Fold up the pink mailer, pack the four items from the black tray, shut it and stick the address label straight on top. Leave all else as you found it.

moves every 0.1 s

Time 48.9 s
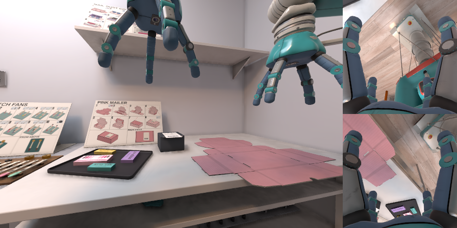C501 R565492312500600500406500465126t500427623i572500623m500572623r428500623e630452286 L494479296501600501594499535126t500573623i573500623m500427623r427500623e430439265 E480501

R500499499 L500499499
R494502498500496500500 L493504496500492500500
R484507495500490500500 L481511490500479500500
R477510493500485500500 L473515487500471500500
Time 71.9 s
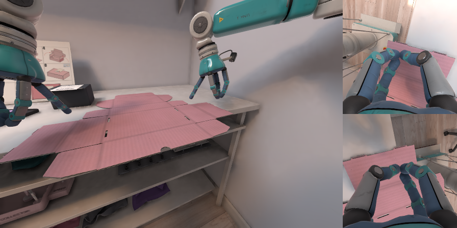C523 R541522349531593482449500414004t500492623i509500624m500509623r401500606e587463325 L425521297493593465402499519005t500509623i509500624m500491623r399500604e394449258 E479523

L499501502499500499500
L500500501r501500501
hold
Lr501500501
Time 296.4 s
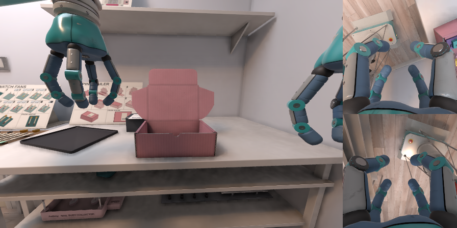C510 R552512280500600500439500421045t500470623i530500623m500529623r470500623e622466269 L462501303500600500462500593046t500530623i530500623m500470623r471500623e391459294 E509510

hold
hold
hold
hold
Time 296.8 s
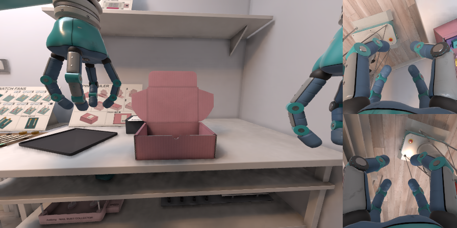C509 R552512280500600500439500421045t500470623i530500623m500529623r470500623e622466269 L462501303500600500462500593046t500530623i530500623m500470623r471500623e391459294 E509510

R498493524505488502500t500494500i506500500m500507500r494500500 L499496517505509498500t500506500i506500500m500494500r494500500
R497487550510476504500t500490500i510500500m500510500r490500500 L499493535509519495500t500510500i510500500m500490500r490500500
R496485561512471504500m500509500 L499492543510522494500
R496485561513471504500 L499492543511522495500r494500500
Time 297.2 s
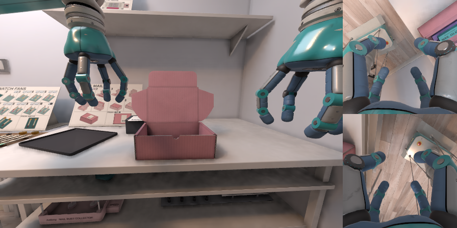C509 R551509294496600508458506409059t500463623i536500623m500536623r464500623e621468271 L462500313505600508479494598060t500537623i536500623m500464623r464500623e389461294 E509510

R496484560513471504500 L498491542512523495500
R496484561513470505500 L498491542512523494500
R496485561513470505500 L498492542511522494500
R497486561514471505500 L499492542511522494500
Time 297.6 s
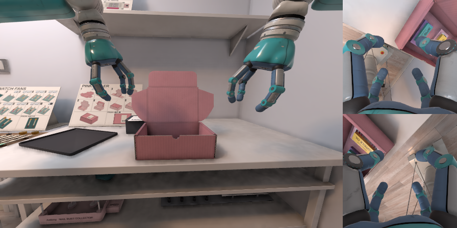C509 R548502323481596522504523403065t500460623i540500623m500539623r461500623e616470274 L461496334519596522514476596066t500539623i539500623m500461623r461500623e387464293 E509510

R497485561514471505500 L499492542512523495500
R497485561513471504500 L499492542512523495500
R496486558513473504500 L499493540511521495500
R496487553512475504500 L498493537510519495500
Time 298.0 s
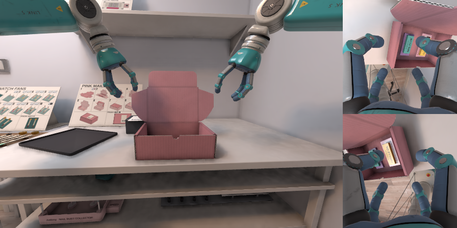C509 R546496349464589527541541418065t500460623i540500623m500539623r461500623e606472281 L460493352534590528541459581066t500539623i539500623m500461623r460500623e388468294 E509510

R497489541509480503500 L499494527508515496500
R498493525506488502500 L499495516505510497500
R498495514504493501500 L500496509503506498500
R499495511503495501500 L500497507503504499500
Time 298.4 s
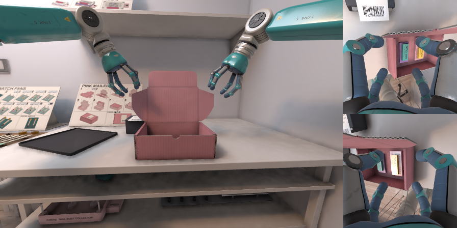C509 R545493362455586526555549433065t500460623i540500623m500539623r461500623e595470285 L460491361543586529552451570066t500539623i539500623m500461623r460500623e390470296 E509510

R499495511503495501500 L499498507503504499500
R499497511503494501500 L499498507502504499500
R499496511503494501500 L500497507502504499500
R499496511503495501500 L500496508503504499500
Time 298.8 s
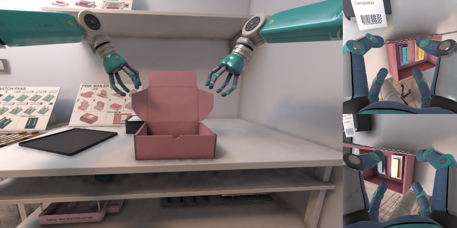C509 R545492368452584525560553440065t500460623i540500623m500539623r460500623e588468287 L460491365545584529555448565066t500539623i539500623m500461623r460500623e392471297 E509510

R499496512503495501500 L500497508503504499500
R499495512503494501500 L500497507502505499500
R498497508502495500500 L499497506502504499500
hold
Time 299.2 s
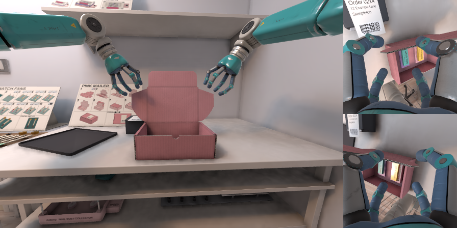C509 R544491372448582524564556447065t500460623i540500623m500539623r460500623e573462289 L460490368549582529558445559066t500539623i539500623m500461623r460500623e393471298 E509510

Re489496500
hold
hold
hold
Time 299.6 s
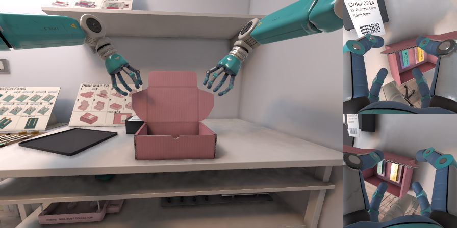C509 R544491373449582524564555447065t500460623i540500623m500539623r460500623e570461289 L460490369549582529558444559066t500539623i539500623m500461623r460500623e393471298 E509510

R496506500e504507501 L505506500
R491515501e507514502 L510515500
R489519502 L512520501
R489517501 L511517501
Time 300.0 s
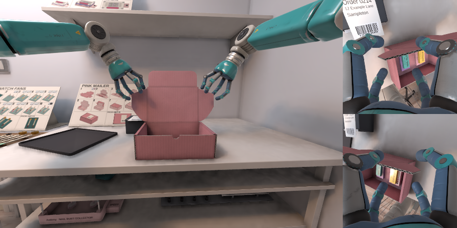C509 R541496373449583524564555447065t500460623i540500623m500539623r460500623e572465289 L463496369549582529558445559066t500539623i539500623m500461623r460500623e395474299 E509510

R492509499 L507509499
hold
R500498499
R500499499500499500500
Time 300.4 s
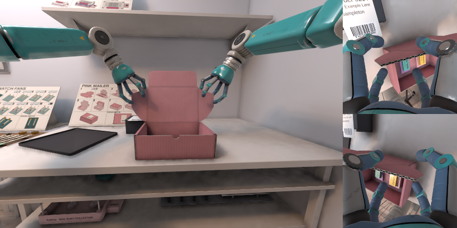C509 R539499374449583524564555447065t500460623i540500623m500539623r460500623e573468290 L465499369549582529558444559066t500539623i539500623m500461623r460500623e395475299 E509510

hold
hold
R500497495499501501500t500504500i496500500m500496500r504500500 L500499495499498500500t500496500i496500500m500504500r504500500
R500498491498503501500t500512500i488500500m500488500r512500500 L500499491498497499500t500488500i488500500m500512500r512500500
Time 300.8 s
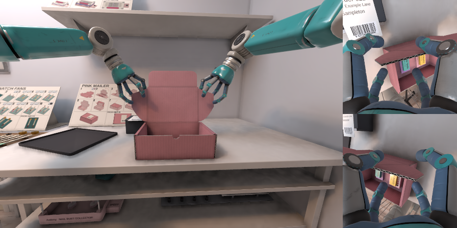C509 R539499373448582523564555447064t500461623i539500623m500539623r461500623e573468289 L465499369548582529558445560064t500539623i539500623m500461623r461500623e395475299 E509510

R502499488497503501500t500512500i488500500m500488500 L501499489497498499500t500488500i488500500
R501499488497503501500t500512500i487500500m500487500r512500500 L501498488497498499500t500487500i488500500m500512500r512500500
R500498488497502501500t500512500i487500500m500487500r512500500 L500499488497497499500t500497500i488500500m500512500r512500500
R500499488497502500500t500512500i487500500m500487500r512500500 L500499488497497499500t500503500i488500500m500512500r512500500
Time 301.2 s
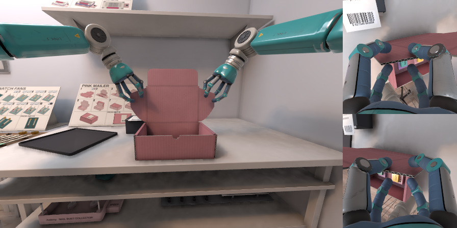C509 R539499368449583522561553441034t500477623i524500624m500524624r475500623e584472288 L465499364549583528554446565037t500525624i525500623m500475623r475500623e392475298 E509510

R500498489497503500500t500503500i487500499m500487499r512500500 L500499488497497499500i488500500m500512500r512500500
R500499489497503501500t500495500i493500499m500493499r511500500 L500499488497498500500t500498500i492500500m500508500r508500500
R501499488498502501500i494500500m500494500r506500500 L500499489497498500500t500488496i490500494m500509495r508500495
R501498489498502501500t500502499i498500499m500499499r502500499 L501499490498498499500t500478491i479500485m500519486r519500486
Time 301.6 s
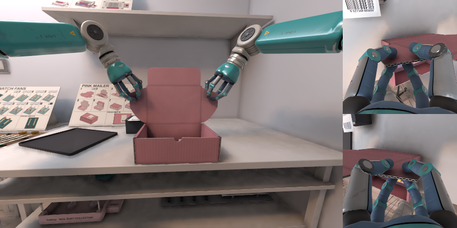C509 R539500364449583521558551437022t500477623i514500623m500513623r487500624e590474287 L465499360548584526551449569024t500524623i513500623m500487622r487500622e390475296 E509510

R500498493t500512496i489500494m500489494r510500494 L500498493499498499500t500471484i468500473m500531474r531500474
Rt500522490i477500484m500477484r522500484 Lt500478486i471500475m500529476r526500478
Rt500526484i468500472m500468473r531500473 Lt500483490
Ri468500471m500469471r529500473 Lt500484489i472500476m500527477
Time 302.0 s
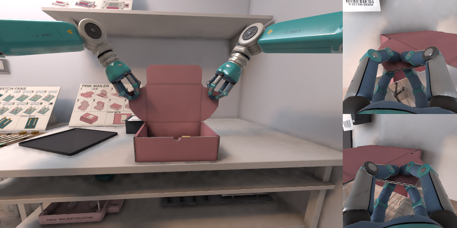C509 R539500362449583520557551436004t500490619i508500620m500508621r493500620e592474287 L465499358549584526550449570005t500510618i509500619m500492619r493500617e390475296 E509510

Rm500469471r529500473 Lr525500479
hold
R501498499t500516488
hold
R501498500500501500500
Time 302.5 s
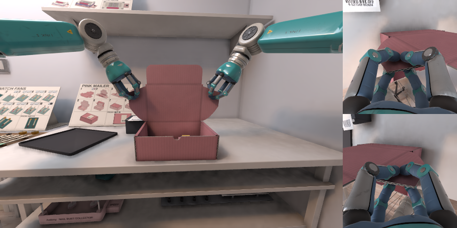C509 R539500362449584520557550436003t500491619i508500620m500508621r493500620e592474287 L465499358549584526550449570005t500510618i509500619m500492619r493500618e390475296 E509510

hold
hold
hold
R500498495501509501500i469501471m500469470r529501472 L501500495500490499500e494495496
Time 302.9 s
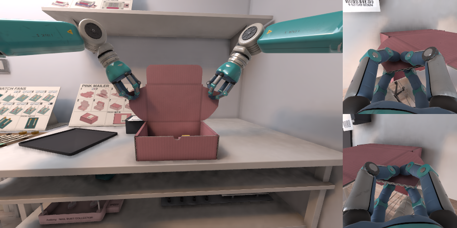C509 R539500362449584521556550434003t500491619i508500620m500508620r493500620e592474287 L465499358548583526549449571005t500510618i509500619m500492619r493500618e390475296 E509510

R499499490501519502500 L502501491500481498500
R499499487501523503500i469501471r529501472 L504500488501478497500
R498499488500523504500t500517487i469500472m500469472r529500474 L504501488501478497500
R497500490500523504500 L504501490500477497500
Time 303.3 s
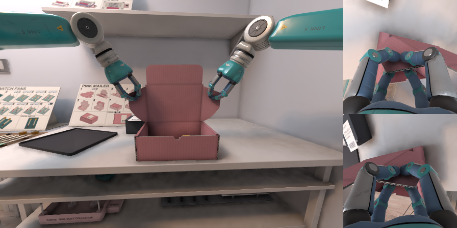C509 R539500358455581537530553420003t500491619i508500620m500508620r493500620e602476283 L467500354541581541522447582005t500510618i509500619m500492619r493500618e386473293 E509510

R497500490500523504500 L505501490500477496500
R495500490500523504500 L505500491500477496500
R494500491499523504500 L505500492500477496500
R494500492499523504500 L507500493499477497500
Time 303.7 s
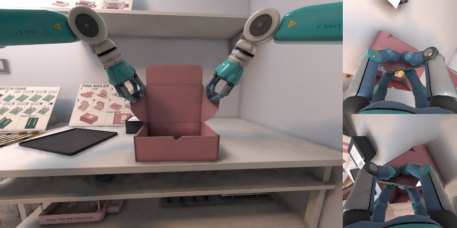C509 R537501355465579550499553415003t500491618i508500620m500508620r493500620e606476281 L469501351530579553491447584005t500510618i509500619m500492619r493500618e387472294 E509510

R494501492499523504500 L508501492499477497500
R493500492499523504500 L507501492500477496500
R492499493499522504500 L506500493500477496500
R492500493499522505500 L507501494500478495500
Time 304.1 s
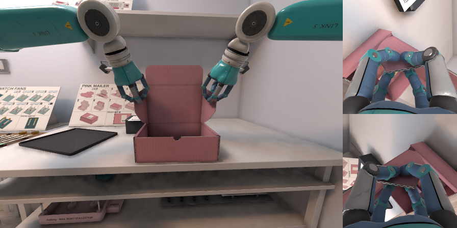C509 R534502352478579558469551420003t500491618i508500620m500508621r493500620e604475282 L472501349515578560461449577005t500510618i509500619m500492619r493500618e394472298 E509510

R492501494500523506500 L508502494500478494500
R492501494500523506500 L508502495500478494500
R492502494500522506500 L508502495501478494500
R491502494500522506500 L508503495501477494500
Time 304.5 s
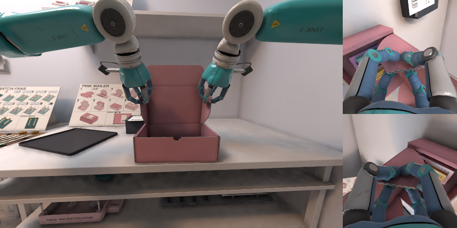C509 R531503350491577563441547435002t500492618i508500621m500507621r493500620e599476284 L476502347502577564435453559004t500509617i509500619m500492619r493500618e402474303 E509510

R491503494501522507500 L508504495501478494500
R493507490505518507500 L506509491505483494500e515505505
R496514485509512506500 L504516485510488495500
R498522481515506504500 L502524481515494496500
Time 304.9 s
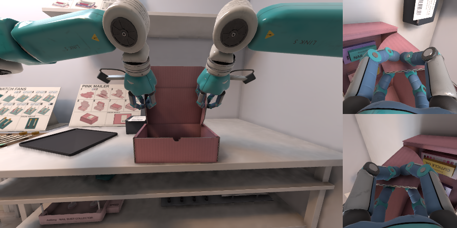C509 R529507346500569572424547455002t500492618i508500621m500507621r493500619e596479286 L478506343493569572420453537003t500509617i509500619m500492619r493500617e409476306 E509510

R500528480519502502500 L500530480519499498500
R501530484519499500500 L499531483519502501500
R501528489518497499500e509515494 L498529488517502502500
R501521493513497499500e506495498 L499521492512502502500
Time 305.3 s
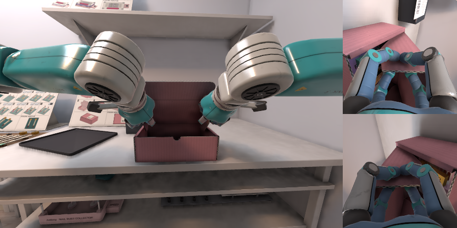C509 R529517339498545589424557469002t500492617i508500621m500507621r493500620e601489283 L478517337494545589421443524003t500509617i509500620m500493619r493500618e411485305 E509510

R501511496505498499500e502491500 L499511496
hold
hold
hold
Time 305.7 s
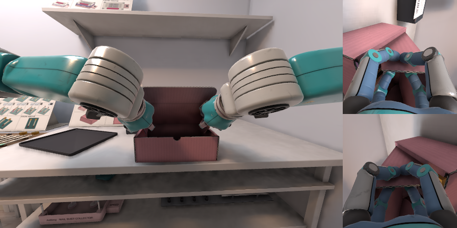C509 R530518339497542591425559470002t500492617i508500621m500507621r493500620e602487283 L478518336494543590422442522003t500509616i509500620m500493619r493500618e411487305 E509510

R500499500500500500500
hold
hold
hold
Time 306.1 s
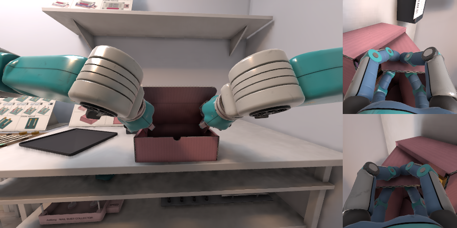C509 R530518339496541591424559471002t500492617i508500621m500507621r493500620e602486283 L478518336494543590422442522003t500509616i509500620m500493619r493500618e411487305 E509510

Rt500510494i479500485m500479485r519500486
Rt500502499i496500498m500496498r504500498
Rt500499500i501500500m500501500r499500500
Rt500498500i503500500m500502500r498500500
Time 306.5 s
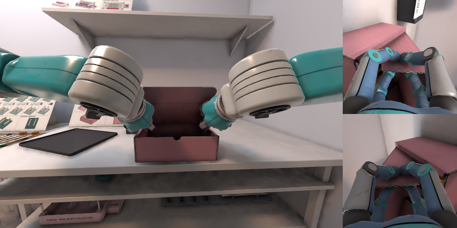C509 R530518339497542591425559470005t500490618i510500621m500509622r492500620e602486283 L478518336494543590422442522003t500509616i509500620m500493619r493500618e411487305 E509510

Rt500497500i503500500m500503500r497500500
hold
Rm500502500r498500500
Rr499500500
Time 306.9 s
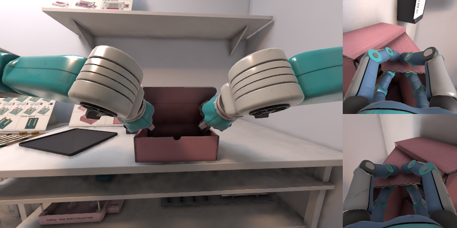C509 R530518339497542591425558470010t500488618i512500621m500511621r489500620e602486283 L478518336494543590422442522003t500509616i509500620m500493619r493500618e411487305 E509510

R499497495499500500500
R499494484498501499500i500500499
R498490475498500500500i500500499
R496486472499497502500t500501499
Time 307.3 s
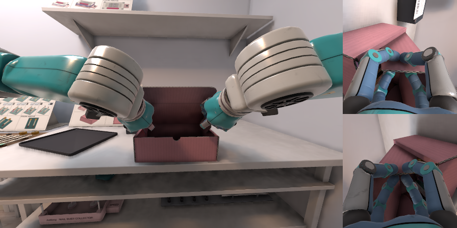C509 R529516332496544590425558469011t500487619i514500621m500512621r489500620e602485283 L478518336494543590422442522003t500509617i509500620m500493619r493500618e411487305 E509510

R496482473499494504500i499500499
R496480476498492505500t500500501i502500500m500503500r497500501
R494478479497490506500t500497503i505500501m500506501r494500502
R491476481496487507500t500495504i505500502m500507501r493500502e517484491
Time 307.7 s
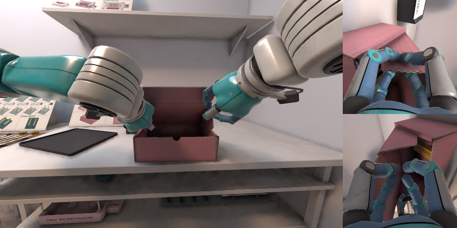C509 R527507322481546587425550457016t500486620i516500621m500515622r486500621e607482280 L478518336494543590422442522003t500509617i509500620m500493619r493500618e411487305 E509510

R489475484494485508500t500495503i504500502m500505501r494500502
R489475485493485509500t500496502i503500501m500503501
R489475488493484509500t500497501
R490475495493482508500t500498501e519485485
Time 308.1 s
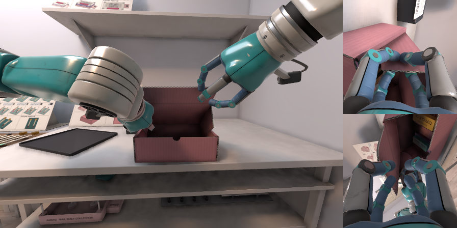C509 R521497316456551574433536435024t500481623i519500623m500519623r481500623e615476276 L478518336494543590422442522003t500509617i509500620m500493619r493500618e411487305 E509510

R491475502492480508500e518482484
R492475506491479509500m500501500e516484485
R493477507493483508500e510487490 Le500500500
R496486504496491505500
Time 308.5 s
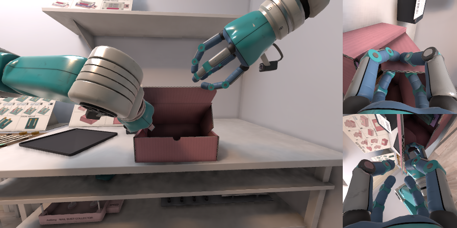C509 R517488318434552554449521417026t500480623i520500623m500520623r481500623e621469270 L478518336494543590422442522003t500509616i509500620m500493619r493500618e411487305 E509510

R498495501499497502500
hold
hold
hold
hold
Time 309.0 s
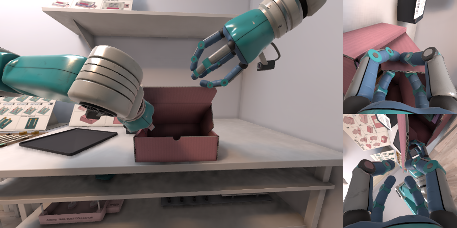C509 R517488318433551553449520416026t500480623i520500623m500520623r481500623e622468270 L478518336494543590422442522003t500509616i509500620m500493619r493500618e411487305 E509510

R500501499
hold
hold
hold
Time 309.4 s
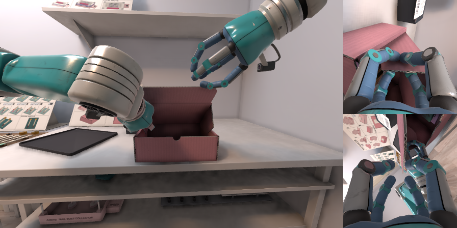C509 R517488318433551553449520416026t500480623i520500623m500520623r481500623e622469270 L478518336494543590422442522003t500509616i509500620m500493619r493500618e411487305 E509510

R494507503505498502500t500495500i505500500m500505500r494500500
R487515505509496504500
R484517507508497503500t500496500
R484513509506498502500
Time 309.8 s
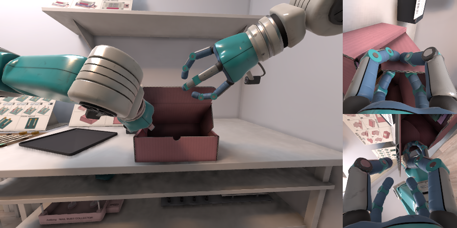C509 R512494320428543555452527416035t500476623i524500623m500524623r476500623e620477272 L478518336494543590422442522003t500509616i509500620m500493619r493500618e411487305 E509510

R483511512e487514511
R484509512e486509511
R489504507e491505507
R496501502
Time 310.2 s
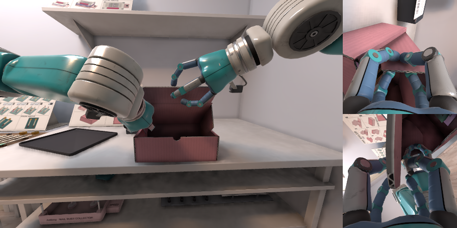C509 R506497324428542555453528416036t500475623i525500623m500525623r475500623e614481276 L478518336494543590422442522003t500509616i509500620m500493619r493500618e411487305 E509510

hold
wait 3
R500498500
R500497500
hold
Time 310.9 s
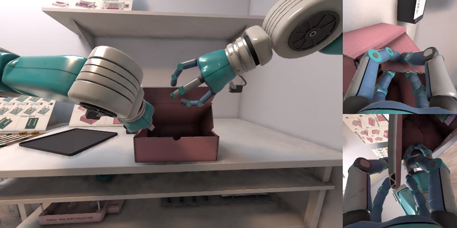C509 R506497324428542555452528416036t500475623i525500623m500525623r475500623e614481276 L478518336494543590422442522003t500509616i509500620m500493619r493500618e411487305 E509510

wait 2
Rt500505500i496500500m500496500r504500500
hold
Rt500505500i496500500m500495500
Rt500505500i496500500m500495500r504500500
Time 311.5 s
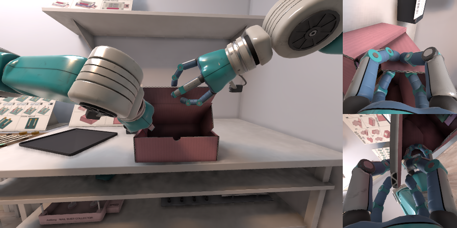C509 R506497324428542555452528417028t500480623i521500623m500521623r478500623e614481276 L478518336494543590422442522003t500509616i509500620m500493619r493500618e411487305 E509510

Rt500505500i496500500m500495500r504500500
Rt500505500i496500500m500495500r504500500
Rt500505500i496500500m500495500r504500500
Rt500505500i495500500m500495500r504500500
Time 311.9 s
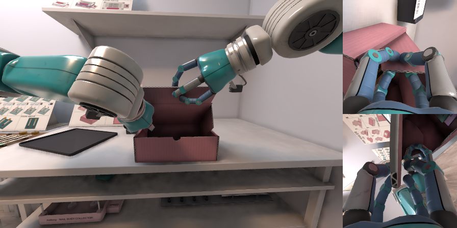C509 R506497324428542555452528417017t500486623i517500623m500516623r482500623e614481276 L478518336494543590422442522003t500509616i509500620m500493619r493500618e411487305 E509510

Rt500505500i495500500m500495500r504500500
Rt500505500i495500500m500495500r504500500
Rt500505500i495500500m500495500r504500500
Rt500500499i495500500m500494500r505500500
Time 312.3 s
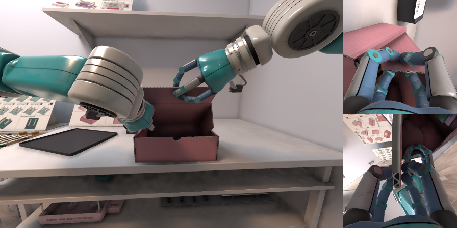C509 R506497324428542555452528417006t500491624i512500623m500511624r487500623e614481276 L478518336494543590422442522003t500509616i509500620m500493619r493500618e411487305 E509510

Ri499500500m500499499r505500500
Rt500500499r505500500
R500499500t500502499i497500498m500496498r501500499
Rt500506497i490500495m500489495r507500496
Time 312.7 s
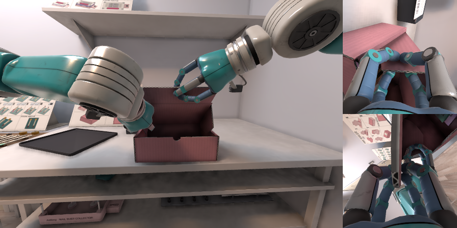C509 R506497324428542555452528416007t500490623i511500624m500510624r490500624e614481276 L478518336494543590422442522003t500509616i509500620m500493619r493500618e411487305 E509510

Rt500510495i484500492m500483492r512500492
Rt500512493i483500490m500481489r516500490
Rt500511494m500483490
Ri485500491
Rr514500491
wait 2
L500499499500500500500
hold
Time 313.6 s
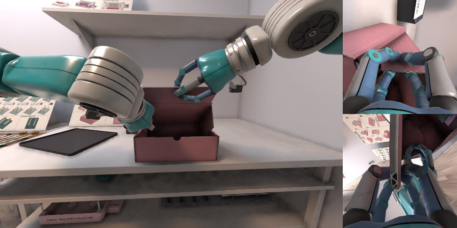C509 R506497324428542555452528416002t500492623i508500623m500508623r492500622e614481276 L478518336494542591422442522003t500509616i509500620m500493619r493500618e411487305 E509510

hold
hold
L500499499500500500500
hold
hold
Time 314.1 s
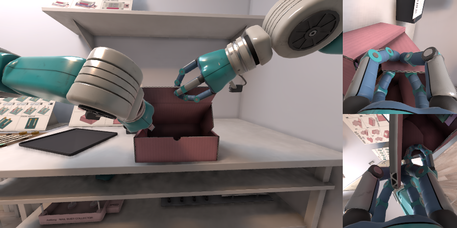C509 R506497324428542555452528416002t500492623i508500623m500508623r492500622e614481276 L478518336494541591422441522003t500509616i509500620m500493619r493500618e412487305 E509510

hold
Lt500487491r524500479
Lt500493496i480500485m500518486r517500488
L500498497499500500500t500503503i497500498m500501499r501500500
L499495487497501500500t500510506i509500503m500489504r489500505
L497491479497502500500t500511506i511500503m500487504r487500505
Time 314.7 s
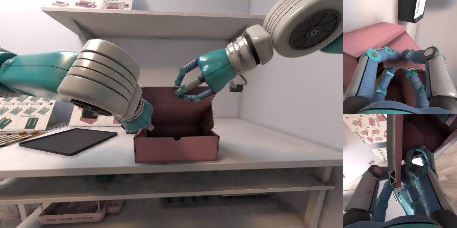C509 R507497324428542555452528416002t500492623i508500623m500508623r492500622e614481276 L478517333495544590422442524014t500515621i513500621m500488621r488500621e411487305 E509510

L491488481496503499500t500509505i511500504m500488504r487500505
L484486489493503498500t500503502i508500502m500495502r494500502
L477486497490503497500t500499500i502500501r499500501
L473485502489502497500i499500499r502500499e457481485
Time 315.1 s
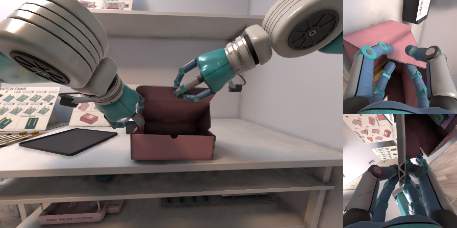C509 R506497324427542555453528416003t500492623i508500623m500508623r492500622e614481276 L471512329502553584422448535027t500520624i522500624m500480624r473500626e402483303 E509510

L470486505489502497500t500499499m500501499e455478479
L470487506490501497500i498500499r512500496
Ri484500490m500482489r515500491 L477492505493499498500i499500500r520500495
L486497504r526500493
